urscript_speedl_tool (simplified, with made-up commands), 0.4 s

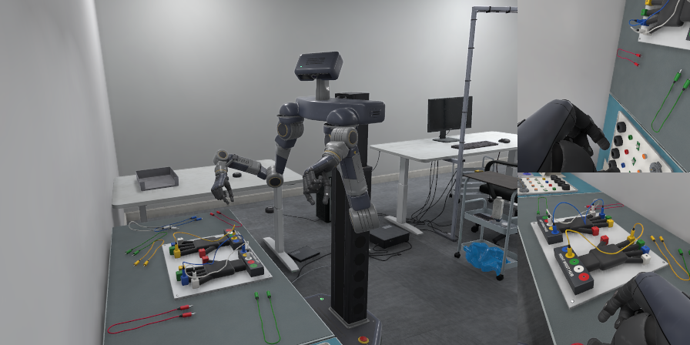R -162 567 1685, 43 87 -24, -49 0 -87, 11, tips 16 29 124, 15 65 125, 7 43 74, -10 40 66, -21 39 60. L 167 376 1086, 5 76 -64, 100 0 7, 11, tips 15 -28 125, 15 -65 125, 7 -43 74, -10 -41 66, -21 -40 59. Base. Camera 1451, -1 25 97, 100 4 0

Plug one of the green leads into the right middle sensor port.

right: speedl(in_tool([0.001, 0.001, 0.000, 0.00, 0.00, 0.00]), a=5)
right: rq_move(228)
right: set_thumb([0.000, 0.000, 0.000])
right: set_index([0.000, 0.000, 0.000])
right: set_middle([0.000, 0.000, 0.000])
right: set_ring([0.000, 0.000, 0.000])
right: set_little([0.000, 0.000, 0.000])
left: speedl(in_tool([0.000, 0.001, 0.001, 0.00, 0.00, 0.00]), a=5)
left: rq_move(224)
left: set_thumb([0.000, 0.000, 0.000])
left: set_index([0.000, 0.000, 0.000])
left: set_middle([0.000, 0.000, 0.000])
left: set_ring([0.000, 0.000, 0.000])
left: set_little([0.000, 0.000, 0.000])
set_base([-0.002, 0.074, -0.644])
